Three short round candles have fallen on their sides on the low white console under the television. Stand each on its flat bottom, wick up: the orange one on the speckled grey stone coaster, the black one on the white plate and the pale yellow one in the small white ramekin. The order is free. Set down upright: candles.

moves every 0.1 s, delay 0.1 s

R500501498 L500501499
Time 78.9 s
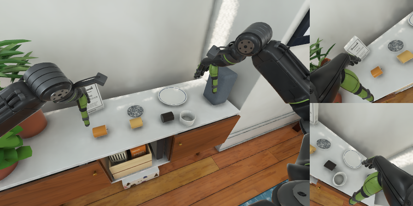C543 R550578367501600500465500594096t515488623i521606624m504606625r487607622l472604602e609570301 L437590337500600501536501407096t515512623i521394624m504394625r487393622l472396602e390568265

R500501498 L500501498
R501499495i501500500r500489501l500498501 L501499495
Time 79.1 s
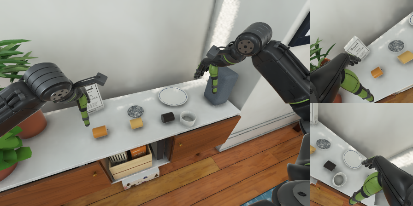C543 R549582366501600500465500594096t515488623i521606624m504606625r487607622l472604602e608573299 L436594337500600500535500406096t515512623i521394624m504394625r487393622l472396602e389571265

R502499494i502500500m501500500r500458494l502476507 L501499495
Ri502500500m502500500r502437467l506446496
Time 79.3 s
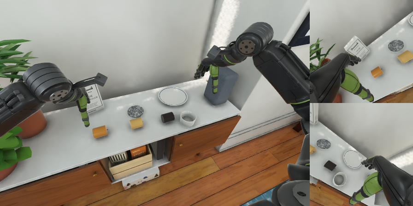C543 R549582365501600500465500594096t515488623i522605624m504606625r487599622l472602603e608573299 L436593335500600501535501406096t515512623i521394624m504394625r487393622l472396602e389571265

Rm502500500r503451448l507440468 L500501498
Rl505463455 L499501500
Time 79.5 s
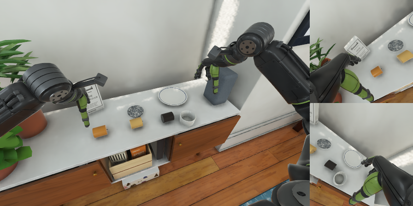C543 R550578366501600500465500594096t515488623i523605624m505606625r489549601l476561605e610569300 L437590336500600501536501407096t515512623i521394624m504394625r487393622l472396602e390568265

R500501500l501490466
R500501499l500500486
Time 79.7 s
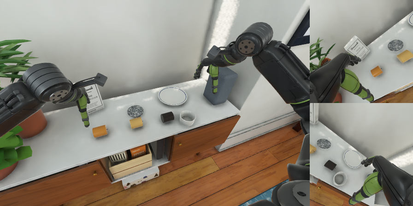C543 R550578367501600500465500594096t515488623i523606624m506606625r490540572l479538570e609570301 L437590336500600501536501407096t515512623i521394624m504394625r487393622l472396602e390568265

Rt500501500i500499500m500499500r500500495l500501494
R497504501t500512501i500486501m500488500
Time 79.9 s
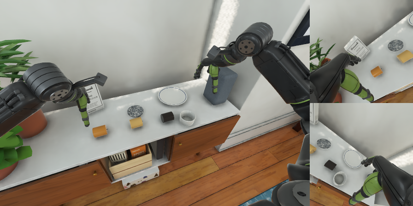C543 R550578367501600500465500594096t515488623i523605624m506606625r490540570l478538563e609570301 L437590337500600501536501407096t515512623i521394624m504394625r487393622l472396602e390568265

R494510505500500502500
R489521508499500505500t500507501i501494500m500489500
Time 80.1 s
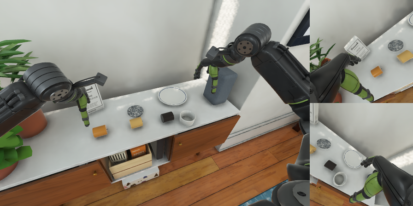C543 R549579368500600500465500594088t515495624i523596626m506599625r490540567l479539560e609570301 L437590337500600501536501407096t515512623i521394624m504394625r487393622l472396602e390568265

R485533511497500508500t500504500i501498500 L500501499
R480543514495500513500t500505500i500497500m500498500l500500499
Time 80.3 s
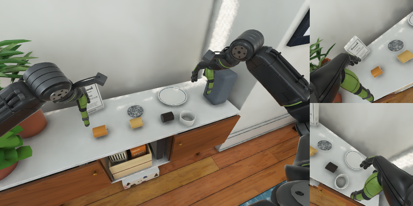C543 R546585370496600499465500594080t515499624i524593625m506593625r490540566l479539560e608572301 L437590337500600501536501407096t515512623i521394624m504394625r487393622l472396602e390568265

R476551517494500517500t500513501i499493501m500496500r500500498l500500498
R475556517493500519500t500501500i499500500m500499500r500501500l501500500
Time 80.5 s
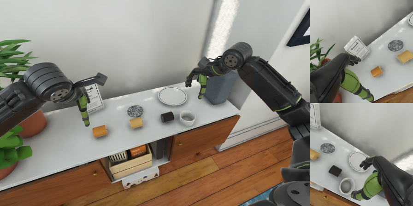C543 R541595374485599494464500593074t515503624i524591625m506592625r490540566l478539559e606577301 L437590337500600501536501407096t515512623i521394624m504394625r487393622l472396602e390568265

R474558517493500520500t500497500i500502500
R476553514494500518500m500502500r500500501l500500501
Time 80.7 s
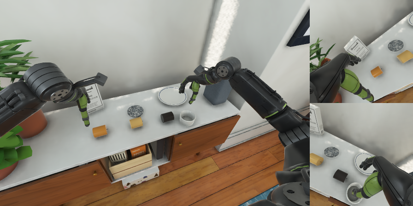C543 R535607377471595488464501593069t515506625i523589626m506590625r490540566l479539559e603583301 L437590337500600501536501407096t515512623i521394624m504394625r487393622l472396602e390568265

R479548511496501514500
R484537507498501508500
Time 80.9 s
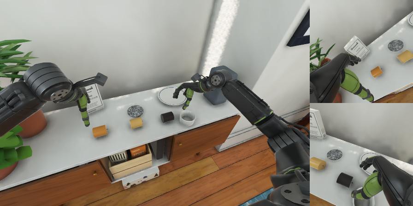C543 R530618380459590484464501593074t515502625i523591626m506592625r490540566l479539560e599591301 L437590337500600501536501407096t515512623i521394624m504394625r487393622l472396602e390568265

R489525502
R494513499500500501500
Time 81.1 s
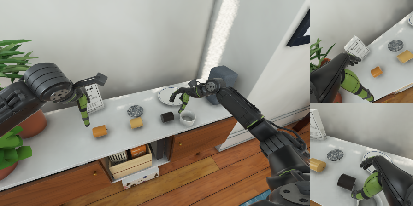C543 R526625382455588482464500593075t515502625i523591626m506592625r490540566l479539560e595595301 L437590337500600501536501407096t515512623i521394624m504394625r487393622l472396602e390568265

R498505499
R500501499
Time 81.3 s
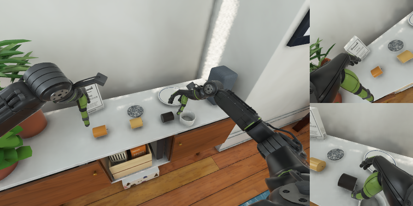C543 R525627382455587482464500593075t515502625i523591626m506592625r490540566l478539560e594597301 L437590337500600501536501407096t515512623i521394624m504394625r487393622l472396602e390568265

hold
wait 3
R500500497
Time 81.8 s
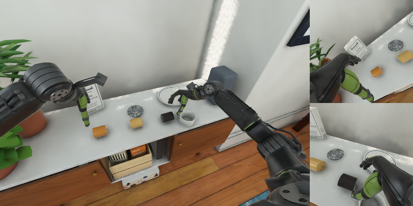C543 R525627382455588483464500593075t515502625i523591626m506592625r490540566l478539560e594597301 L437590337500600501536501407096t515512623i521394624m504394625r487393622l472396602e390568265

hold
hold
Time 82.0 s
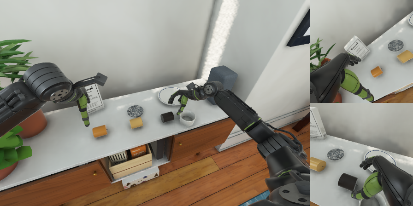C543 R525627381455588483464500593075t515502625i523591626m506592625r490540566l478539560e594597301 L437590337500600501536501407096t515512623i521394624m504394625r487393622l472396602e390568265

hold
R498503498
R495508496
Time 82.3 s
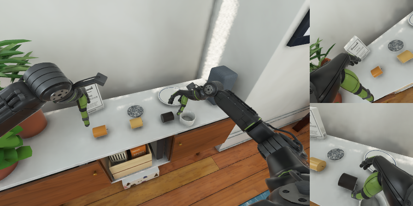C543 R526627382455588483464500593075t515502625i523591626m506592625r490540566l478539560e594597301 L437590337500600501536501407096t515512623i521394624m504394625r487393622l472396602e390568265

R491515494
R488521493
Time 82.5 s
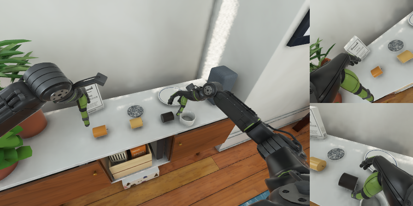C543 R525629381455588482464500593075t515502625i523591626m506592625r490540566l478539560e594598300 L437590337500600501536501407096t515512623i521394624m504394625r487393622l472396602e390568265

R488525492
R489524493501501500500
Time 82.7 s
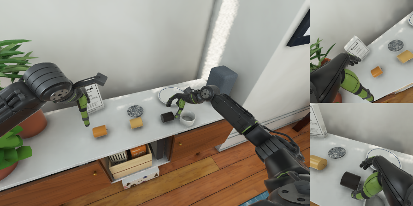C543 R522633380455588483464500593075t515502625i523591626m506592625r490540566l478539560e592600300 L437590337500600501536501407096t515512623i521394624m504394625r487393622l472396602e390568265

R493519495
R495513497
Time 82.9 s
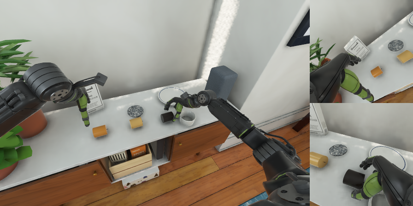C543 R520638379455588483465500594075t515502625i523591626m506592625r490540566l478539560e591602298 L437590337500600501536501407096t515512623i521394624m504394625r487393622l472396602e390568265

hold
hold
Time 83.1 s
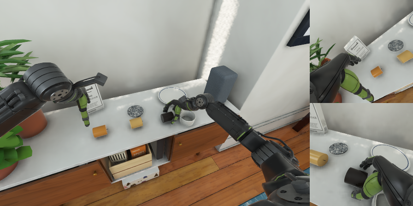C543 R519641378455588484465499594075t515502625i523591626m506592625r490540566l478539560e590604298 L437590337500600501536501407096t515512623i521394624m504394625r487393622l472396602e390568265

hold
R499501498t500510500i500489500m500488500
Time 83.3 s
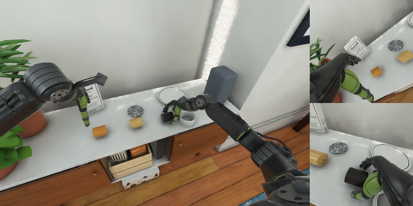C543 R519642378455588484465499594075t515502625i523591626m506592625r490540566l478539560e590604298 L437590337500600501536501407096t515512623i521394624m504394625r487393622l472396602e390568265

R499502498
R499502499t500510500i500490500m500488500
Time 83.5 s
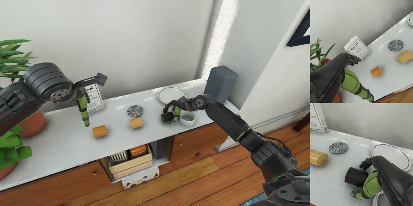C543 R518642378455588484465499594064t515507625i523585626m506585626r490540566l478539560e590604298 L437590337500600501536501407096t515512623i521394624m504394625r487393622l472396602e390568265

Rt500509500i500489500m500488500
Rt500509500i500490500m500495500
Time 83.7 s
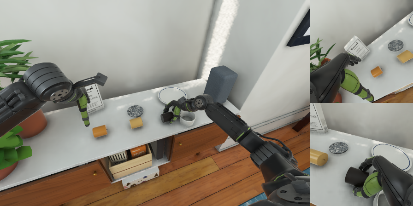C543 R518642378455588483465500594052t515512625i523579626m506579626r490540566l478539560e590604298 L437590337500600501536501407096t515512623i521394624m504394625r487393622l472396602e390568265

Rt500509500i500494500m500494500
Rt500502499i500498499m500498499
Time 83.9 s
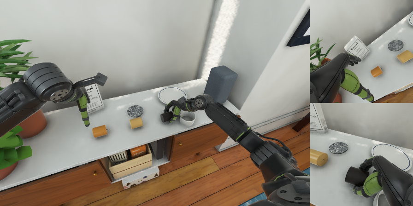C543 R518642378455588484465500594044t515516625i524575626m506574626r490540566l478539560e590604298 L437590337500600501536501407096t515512623i521394624m504394625r487393622l472396602e390568265

Rt501510498i499494498m500494498r500500497l500500498
Rt502519496i499490498m500491497l501500497
R500499499t502521496i499490498r500500497
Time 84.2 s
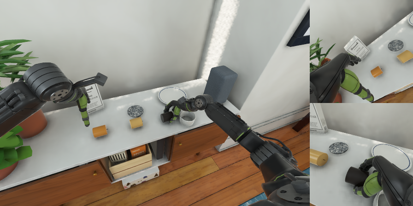C543 R518642378455588483465500594043t515516624i524574625m506573625r490540566l478539559e590604298 L437590337500600501536501407096t515512623i521394624m504394625r487393622l472396602e390568265

R500492499t502522496i499487498m500489498r500500497l501501497
R500484501501499499500m500489497r500500497
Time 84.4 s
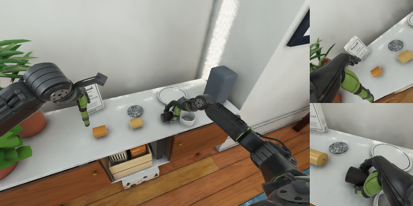C543 R518642378455588483465500594041t515517624i524574625m506572625r490540563l479539557e590604298 L437590337500600501536501407096t515512623i521394624m504394625r487393622l472396602e390568265

R501474508506497492500r500500497l500500498
R501467514512495485500r500500497l500500498
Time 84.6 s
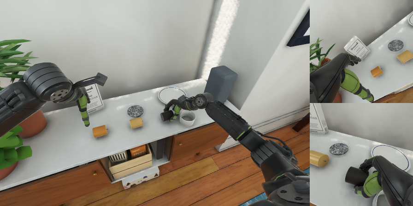C543 R518639378455588484464499593041t515517624i524574626m506571625r490540561l479540555e590603298 L437590337500600501536501407096t515512623i521394624m504394625r487393622l472396602e390568265

R501468520516493478500t503522495i499485497m500491498l500500498
R501476523519492474500r500501497l500501498
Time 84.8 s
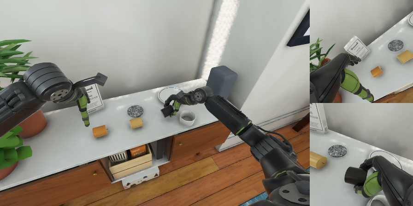C543 R519632382466593490461496592038t515518624i524573626m506569625r491540560l479540554e590599302 L437590337500600501536501407096t515512623i521394624m504394625r487393622l472396602e390568265

R501483525520491473500
R501488525520491473500
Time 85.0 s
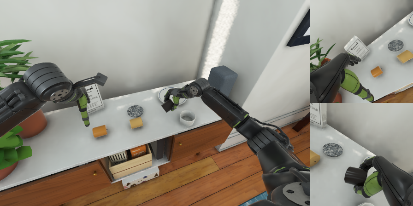C543 R520627388484599502454491588038t515518624i524573626m507569625r491540558l479540553e587596307 L437590337500600501536501407096t515512623i521394624m504394625r487393622l472396602e390568265

R501492525520491473500i498486497m499492497r499501499l500501499
R501496525520491473500t503521495i498487497
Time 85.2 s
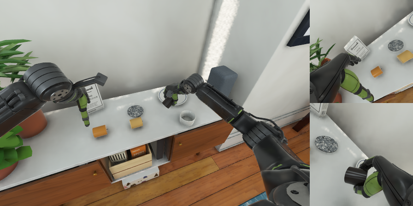C543 R521625394504599516446489584038t515518624i525573626m507569625r491541557l479541552e584594310 L437590337500600501536501407096t515512623i521394624m504394625r487393622l472396602e390568265

R502500526520492473500
R502503526521491474500t502520496m500493498r500502499
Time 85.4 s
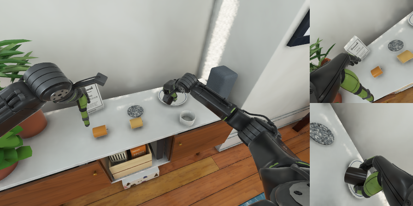C543 R522623400522593531439489578038t515518624i524573626m506569625r490541557l478541552e581592313 L437590337500600501536501407096t515512623i521394624m504394625r487393622l472396602e391568265

R503507528521491473500
R504511531520492474500
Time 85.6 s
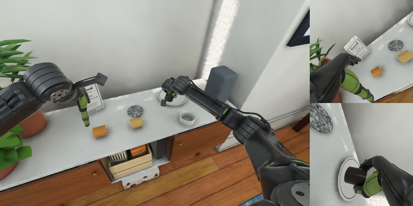C543 R523623407537581546432490572038t516518624i524573626m506568625r490542556l478542551e577592314 L437590337500600501536501407096t515512623i521394624m504394625r487393622l472396602e391568265

R504518532517493478500
R505523530513494483500
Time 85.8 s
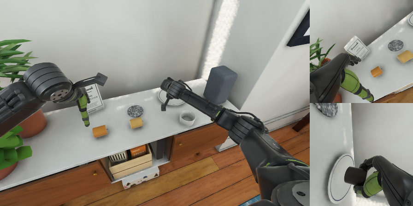C543 R524625415548564559426494567038t516518624i524573626m506569625r490543556l478542551e573593315 L437590337500600501536501407096t515512623i521394624m504394625r487393622l472396602e390568265

R504522519507496491500
R502518508
